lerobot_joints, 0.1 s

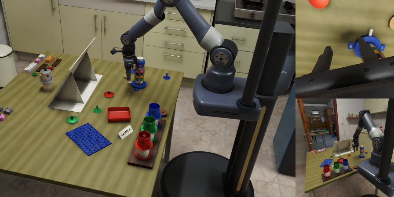R joints 17 56 80 1 44 -31, 534 -144 885, 0 1 -100, 24 -97 -1, 58. Torso joints 586. Base. Camera 309 1411 1813, 6 -82 -57, -99 -10 5
{"j1.pos": 17.1, "j2.pos": 55.6, "j3.pos": 80.5, "j4.pos": 0.5, "j5.pos": 44.0, "j6.pos": -31.4, "grip.pos": 52, "t1.pos": 585.7, "forward.pos": 0.0, "left.pos": 0.0, "turn_left.pos": 0.0}

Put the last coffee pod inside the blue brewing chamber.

{"j1.pos": 21.5, "j2.pos": 59.7, "j3.pos": 72.5, "j4.pos": 0.2, "j5.pos": 47.6, "j6.pos": -37.6, "grip.pos": 52, "t1.pos": 585.7, "forward.pos": -0.1, "left.pos": -0.1, "turn_left.pos": 0.0}
